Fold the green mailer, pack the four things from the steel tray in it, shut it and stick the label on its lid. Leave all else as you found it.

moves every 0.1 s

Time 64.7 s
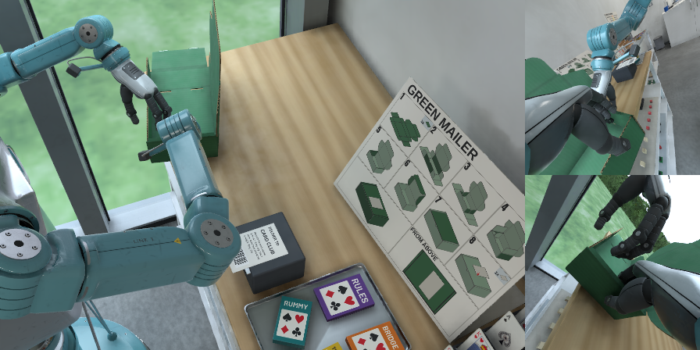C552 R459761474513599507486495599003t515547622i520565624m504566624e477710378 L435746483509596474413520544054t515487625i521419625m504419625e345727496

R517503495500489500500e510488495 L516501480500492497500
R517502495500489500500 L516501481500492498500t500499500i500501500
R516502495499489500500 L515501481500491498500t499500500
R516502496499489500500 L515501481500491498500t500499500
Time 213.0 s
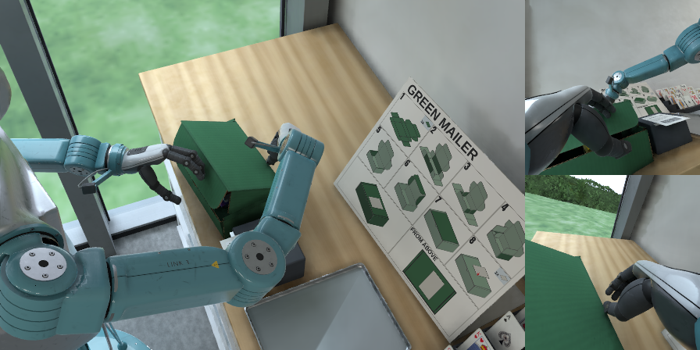C552 R504753462461591515536500593013t513536623i521564625m504564625e494702364 L462742435574555461433567468059t516491624i521416625m505418625e340743460

Rt504486503 Lm499494501
Rt505485503
Rt505485503 Lm499493501
Rt505485502 Lm498494501
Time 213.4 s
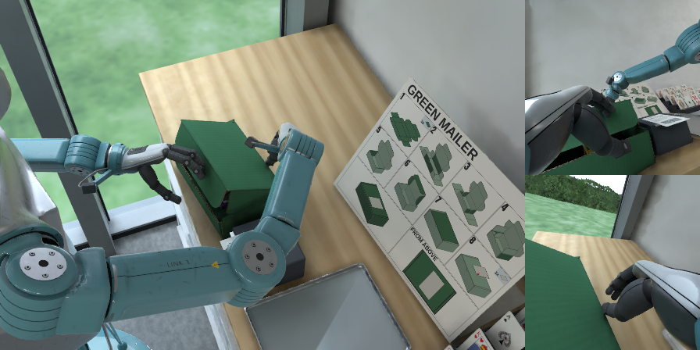C552 R504753462461591515536500593016t514533624i521564625m504564625e494702364 L462742435574555461433567468060t516491624i521416625m505416625e340743460

Rt505485502 Lm498494501
Rt505485502
Rt506485502
Rt506484502 Lm497496500
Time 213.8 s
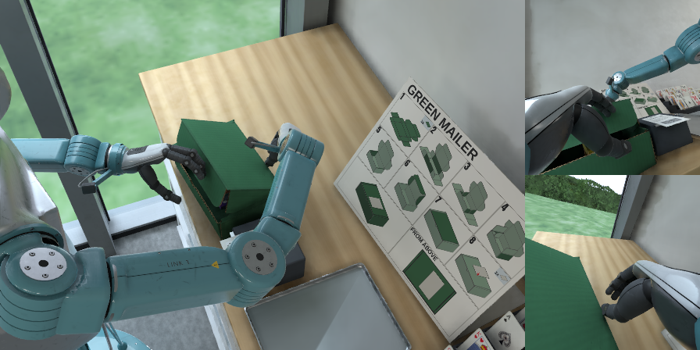C552 R504753462461591515536500593019t514531624i521564625m504564625e494702364 L462742435574555461433568468061t516491624i521416625m505415625e340743459

hold
hold
hold
L500508500
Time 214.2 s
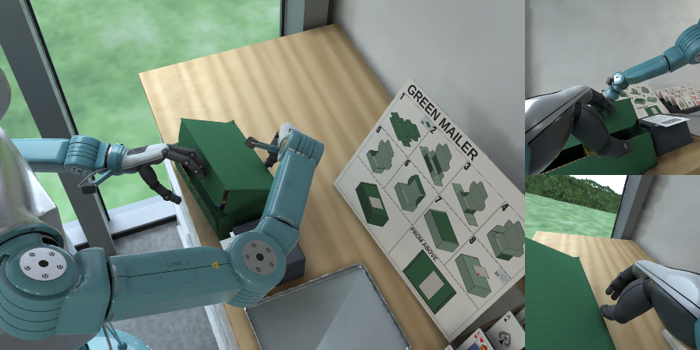C552 R504753462461591515536500593021t515529624i521564625m504564625e494702364 L462742434574555461433568469061t516491624i521416625m504415625e340743459

L499515500
L498518499m498498501
L498519499
Rt506487502 L498520499
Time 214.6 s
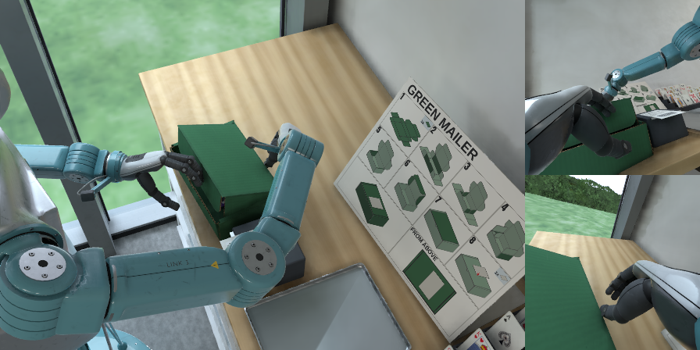C552 R504753462461591515535500593021t515529624i521564625m504564625e494702364 L460747434575554461434568469061t516491624i521416625m505415625e338743457

L499519499m497498501
L501513500
hold
hold
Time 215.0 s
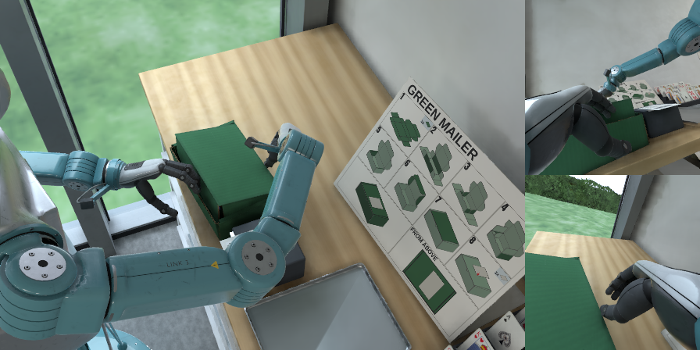C552 R504753462461591515535500593021t515529624i521564625m504564625e494702364 L459752433575554461434568468059t516491624i521416625m504417626e336743455

Rt506488502 Lm497495500
R496500499 L502502501
R499485499499502500500e507488495 L498501499
R499468499499504499500 L494500497m497494500
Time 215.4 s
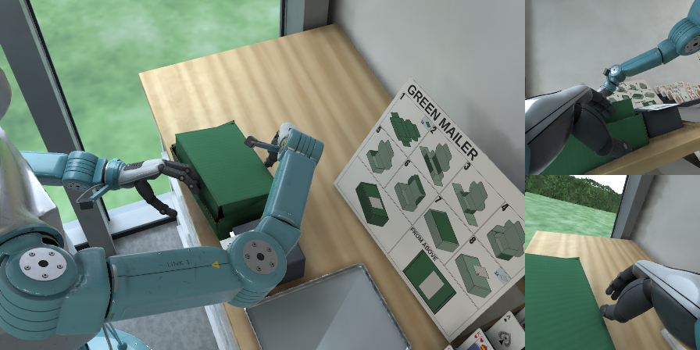C552 R504751462462591515536500593022t515528625i521564625m504564625e495700363 L458752433574554461434568468060t516491624i521416625m504417626e336743455

R485463493501506497500 L491498497
R470470486502506496500t499503499 L489495498m500499500
R459478480503506495500t496510498 L488492500m502502500
R454482479504506495500t495511498 L488490503m502503499
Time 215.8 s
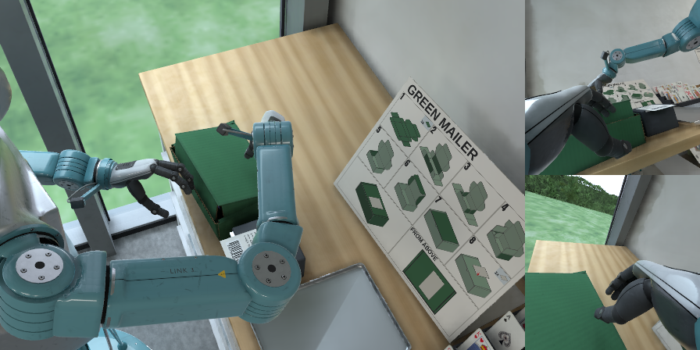C552 R494738457469593520544495590027t518522625i521564625m504564625e500694353 L454750432574555461433567468062t516491624i521416625m502413626e331742455

R450493478504506495500 L488489505
R452502479504507495500 L488490505m501502500
R468510486503505497500 L490491509500499500500
R486515494502502499500 L493492513501498500500
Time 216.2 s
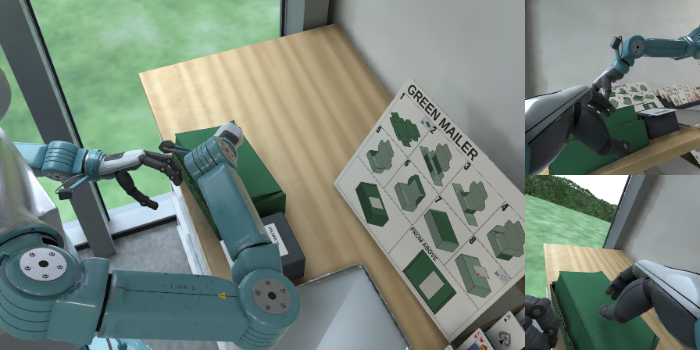C552 R477737450477593528551487585021t515529624i521564625m504564625e499700346 L449746434574555461433567468060t516491624i521416625m504415625e327739457

R495518497 L495493515501498500500
R496517498 L495492515501498500500
R497516499 L494492515500498500500
R498515499 L494492516500497500500
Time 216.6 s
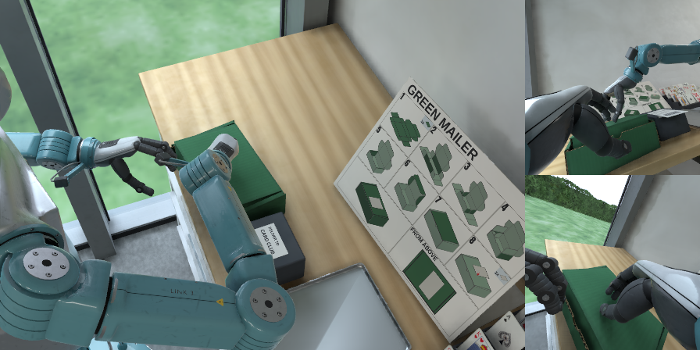C552 R474744449478593529552486585019t515530624i521564625m504564625e497704345 L447742441575556464434567467060t516491624i521416625m504416625e324737460

R499513499 L494493516501497501500
R499511499t500498501 L494493515
R499507500 L494493515501498500500
Rt499497501 L494493514500497500500
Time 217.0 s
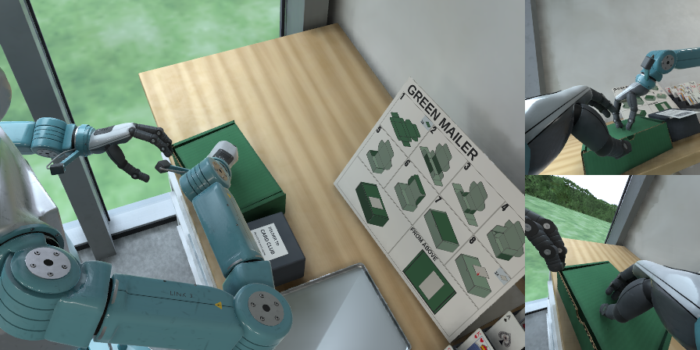C552 R474749448478593529551486585020t515530624i521564625m504564625e496707344 L444739448575557467434567465060t516491624i521416625m504416625e321734463

L496495509
hold
hold
Rt500497500
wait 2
L500501500
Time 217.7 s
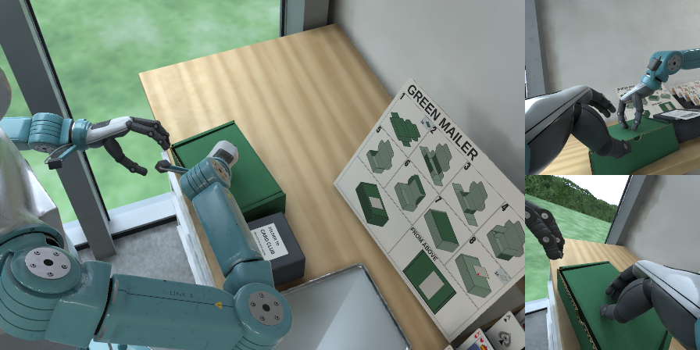C552 R474749448478593529551486585020t515530624i521564625m504564625e496707344 L443738450576557468435567464060t516491624i521416625m504416625e319733464

L500502500
Rt500497501
hold
Rm499501500
hold
R500498500 L500498500
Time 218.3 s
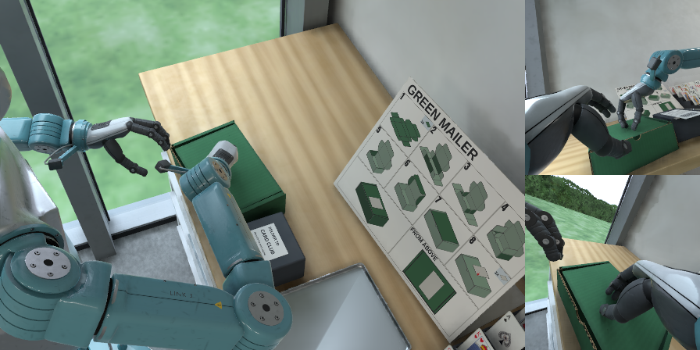C552 R474749448478593529551486585020t515530624i521564625m504565625e496707344 L443739450576557468435567464060t516491624i521416625m504416625e319733463

R500491500e491505497 L500491500501500500500e500491500
R500482500m501500500e483506495 L500482500e500483499
R499475500t500501500e480502496 L499475499e500479497
R500473500t500502499e482498498 L500473500e500480497
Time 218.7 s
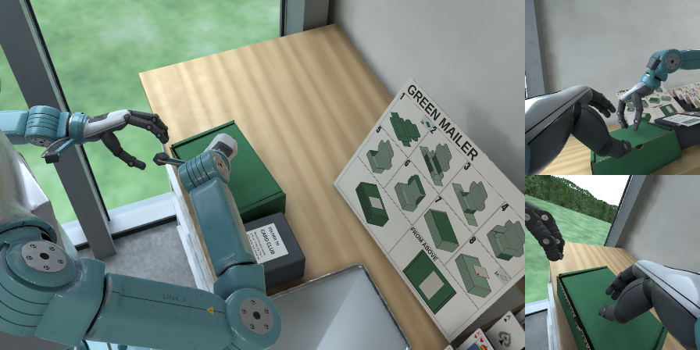C552 R474742448478593529551486585023t515527625i521564625m504565625e491708343 L443732450576557469435567464060t516491624i521416625m504416625e319728463

R501476500e485494499 L501476500e500480497
R501478500e485493499 L500478500e500480498
R500480500e484494500 L500480500e500480497
R500485500e483495500 L500485500e500481496
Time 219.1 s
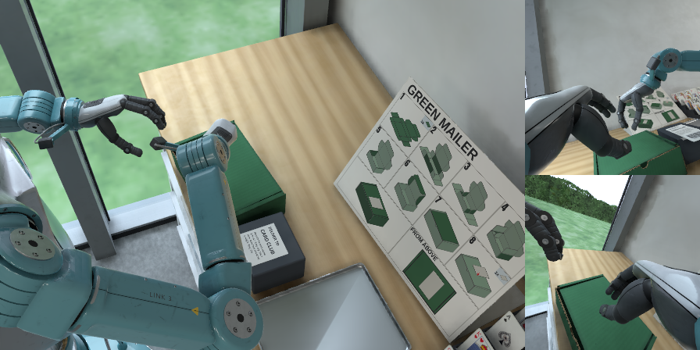C552 R474732448478593529551486585021t515529624i521564625m505565625e484705343 L443722450576557469435567464060t516491624i521416625m504416625e319719462

Re484501500 L500493500e500487496
Le500496498
hold
hold
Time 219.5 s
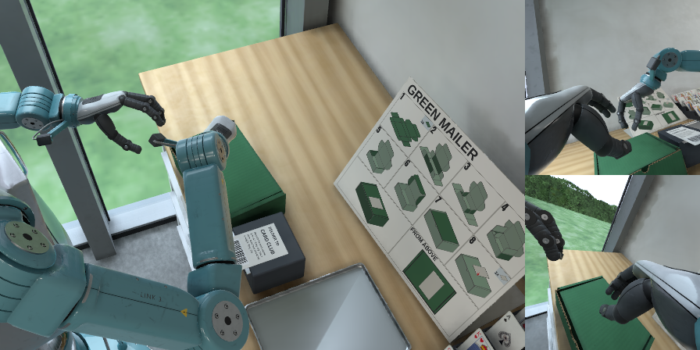C552 R474730448478593529551486585021t515529624i521564625m505565625e480706343 L443720450576557469435567464060t516491624i521416625m504416625e319716461

hold
R504498481503505497500t500497500i500503500m500503500 L512502513503507506500t500497500i500502500m500502500
R508498463507509493500 L523506526507513513500t500492500i500507500m500507500e534468574
R509499458508510492500t500494500i500506500m500505500 L526507532509514516500t500497500i500504500m500505500e540456576
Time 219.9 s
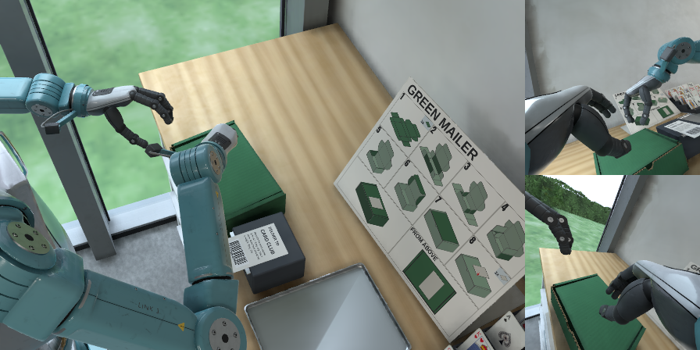C552 R476730441484593534556480580025t515527624i521566625m505567625e478707334 L448722455568565465426563474056t516489624i521418625m504418625e326710476

R508498462507510493500 L524506529508513515500t500495500i500503500m500501500e539453561
R507498463506510494500t500496500i500504500m500504500 L522506529508513514500i500503500m500503500e540452549
R506500463506510494500t500496500i500504500m500504500 L522507531509513514500t500492500i500508500m500508500e541457537
R506501464507510493500t500498500i500502500m500502500 L522507531509513514500t499489500i500512500m500512500e541468524
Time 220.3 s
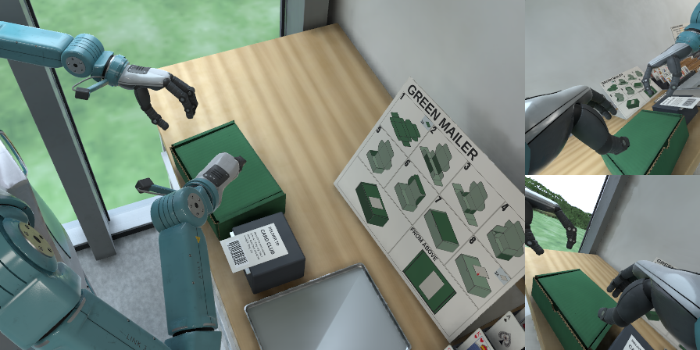C552 R480729425499589545564466569034t515522624i521571625m504572625e472708315 L457726467545582464412547496045t516483624i521423625m504423625e343691497

R503505466504513490500m500501500 L522506527510515513500t499489500i500512500m500512500
R498508468501516487500t500501500i500498500m500499500 L520506525512517511500t500490500i500512500m500512500
R494512471499518486500t500504500 L517506522513519508500t500491500i500505500m500506500
R492515474498519486500t500501500i500499500m500498500 L514507521514520505500t500491500i500505500m500506500
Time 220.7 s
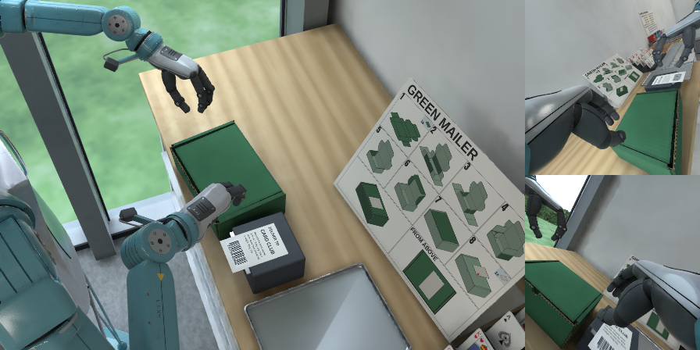C552 R481732411524586545571452553035t515522624i521571625m504572625e458712304 L464729479523593470408531525019t515471624i521437625m504437626e361686500

R491517476498519485500t500501500i500499500m500499500 L512508519515521504500t500492500i500505500m500506500
R491517476498519485500t501504499i500497499m500498499 L512509518516521504500t500497500
R490517476498519485500t500503500i500496500m500496500 L511510518516520504500t500497500i500506500m500506500
R491516477498519486500t500502500i500499500m500499500 L510509518515519504500t500497500i500506500m500506500
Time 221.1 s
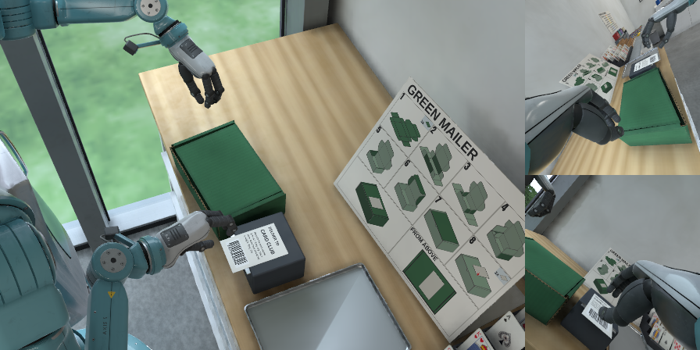C552 R478738400552579533571438534029t515526623i521569625m504570625e439719302 L469733487510598486419517557007t515465624i521442626m504443626e377684497

R494510486498512490500t500504500i500498500m500498500 L507506512510512503500i500506500m500506500
R498503495499505496500t500498500i500501500m499500500 Lt500496500i500506499
Rt500502500i500498500m500499500 Lt500496500m500503499
Rt500499500i500500501 L500499500501500500500t500496500i500502500
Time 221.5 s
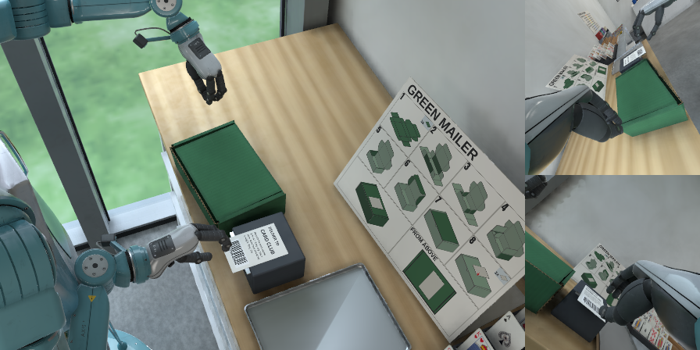C552 R477741396562574525569433527027t515526624i521568625m504568625e433721304 L470735490507600494426509566000t515461624i521449625m504449626e383682495

R500502500500500499500t500501500i500499500 Lt500499500
R497511499503502491500t500505499i500497499m500498499 L500500500500500500500t500495498i500504498m500502499
R493522498506503483500t500499500i500499499m499500500 Lt501491497i500508497m500503499
R499525501507502480500t500503500i500497500m500499500 Lt501489496i499508497
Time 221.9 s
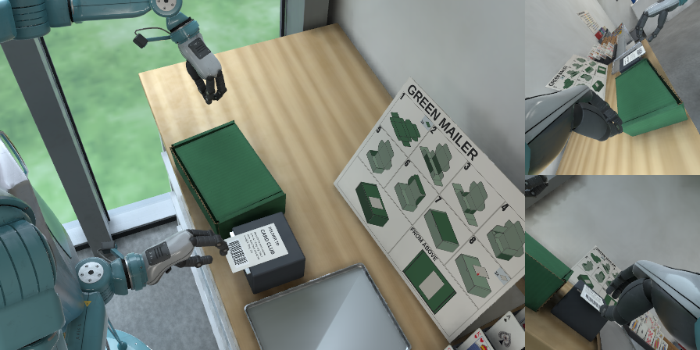C552 R476745396572565526561424522022t515529623i521566624m504567625e430722305 L470735490507600494426509566000t515459624i521450625m504451625e383682495

R510522505507500483500t500500501m500497501
R518513507504499490500t500502501m500496501 Li499507497m500502499
R519505507502500496500t500502500i500497500m500495500
R513501504t500501500i500499500m500499500
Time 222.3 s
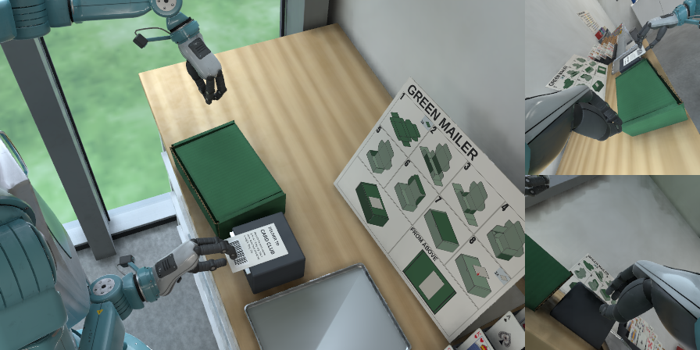C552 R481750398581550530547413517020t515529624i521564625m504564626e433724311 L470735490507600494426509566000t515458624i521450625m504451625e383682495

Rt500505499i500497500m500498499
Rt500499500i500501500
Rt500502500i500499500
Rt500499500i500499500m500498500
Rt500503500i500496500m500496500
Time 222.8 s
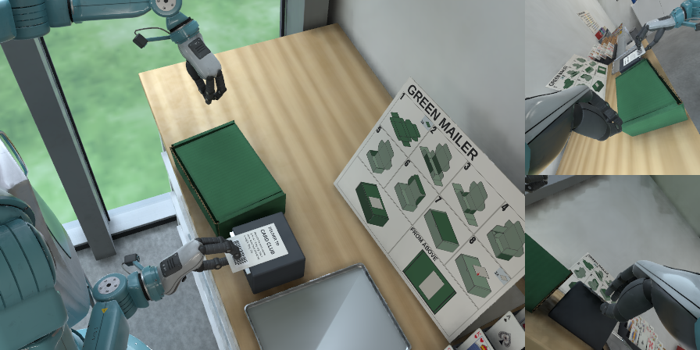C552 R483751399581550530547413517015t515532624i521562625m504561625e434724311 L470735490507600494426509566000t515458624i521450625m504451625e383682495

Rt500503500
Ri500496500m500496500
Rt500503500i500496500m500496500
Rt500503500i500496500m500496500
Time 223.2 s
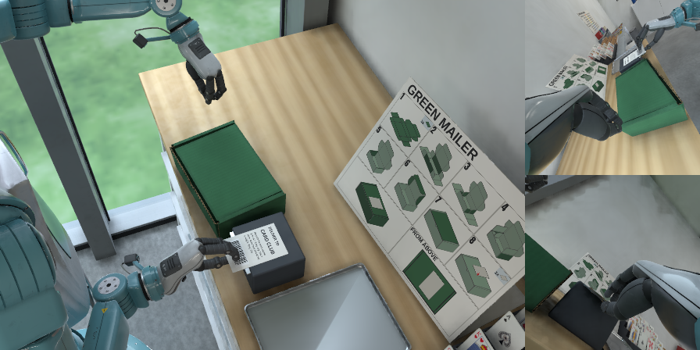C552 R483751399581550530547413517006t516535624i521557625m504556625e434724311 L470735490507600494426509566000t515458624i521450625m504451625e383682495

Ri500496500m500496500
Rt499503500i500496500m500496500
Rt499503500i500496500m500496500
Rt500502500i500496500m500500501
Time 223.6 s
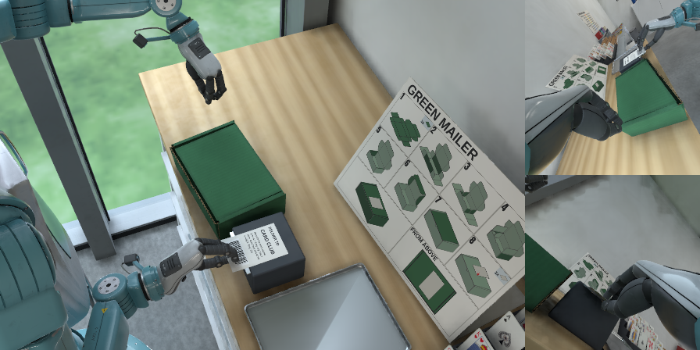C552 R483751399581550530547413517001t515537624i521553626m504553626e434724311 L470735490507600494426509566000t515458624i521450625m504451625e383682495

Rt500503499i500498499m500500499
Rt501507497i500497498m500498498
Rt501510496i499495497m500497498
Rt501508497
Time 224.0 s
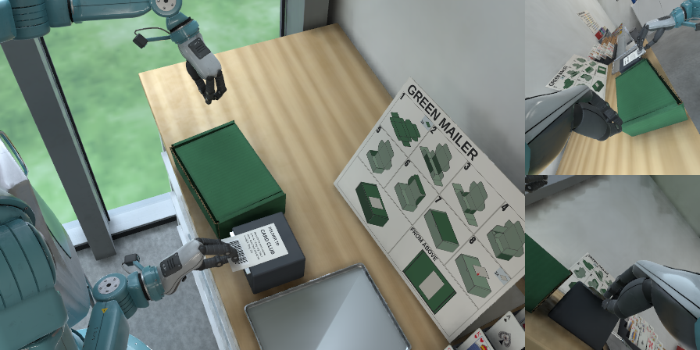C552 R483751399582550530547413517000t515539623i521553625m504553625e434724311 L470735490507600494426509566000t515458624i521450625m504451625e383682495

Ri499494498m500496499
hold
hold
R495492498m501496498
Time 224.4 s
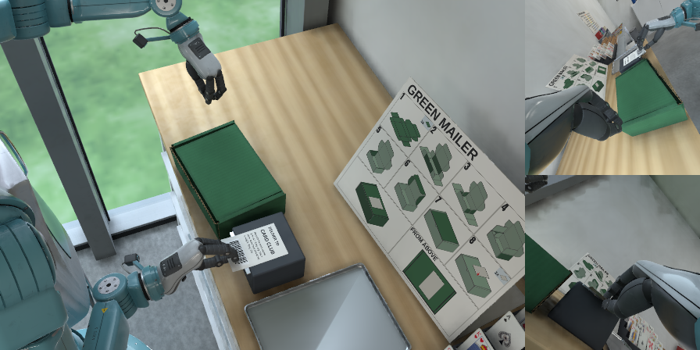C552 R483750399582549530546413517000t515539623i520552625m504553625e434724311 L470735490507600494426509566000t515458624i521450625m504451625e383682495

R490483496
R487473496e499495488
R489465497500499500500
R493463504500498500500
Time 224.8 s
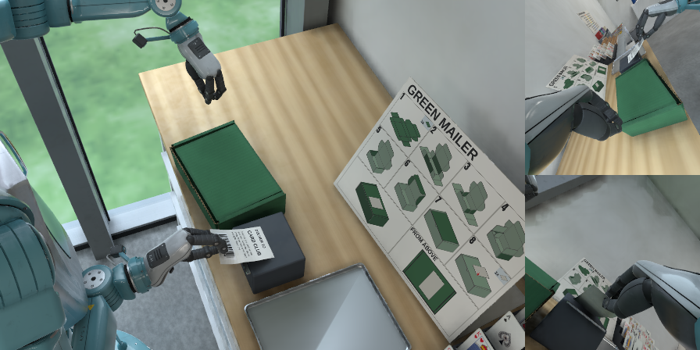C552 R479740397581550530547413517000t516540623i520551625m504551624e433722307 L470734490507600494426509566000t515458624i521450625m504451625e383682495

R495464513500497501500i500495498
R497468527500493502500
R499473539500490502500
R506481546500491501500
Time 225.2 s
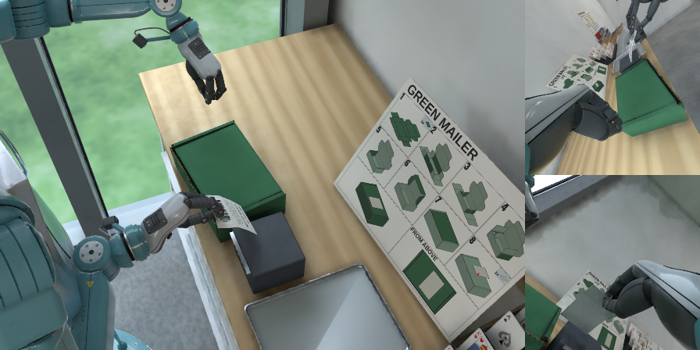C552 R478726410576552538547415523000t516540623i521551625m504551624e434724311 L470735490507600494426509566000t515458624i521450625m504451625e383682495

R513489549
R518495550500498499500e512509547
R519499549e512506548
R512501546500500499500e507503546
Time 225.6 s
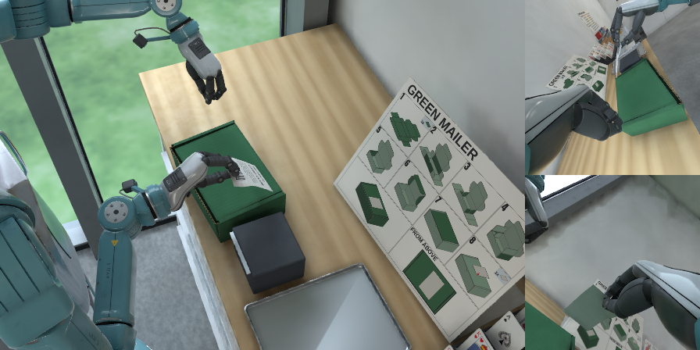C552 R485724431576552540546414524000t516540623i521551625m504551624e438728330 L470735490507600494426509566000t515458624i521450625m504451625e383682495

R502502544501500499500
R493503542501500499500
R489504537500500499500
R492502523
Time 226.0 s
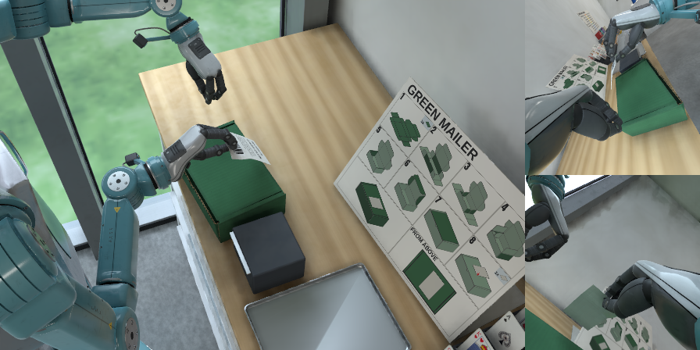C552 R482725447577550540544413523000t516540623i521551625m504551624e437728348 L470735490507600494426509566000t515458624i521450625m504451625e383682495

hold
R500500500
hold
R500502499500499500500 L500500499
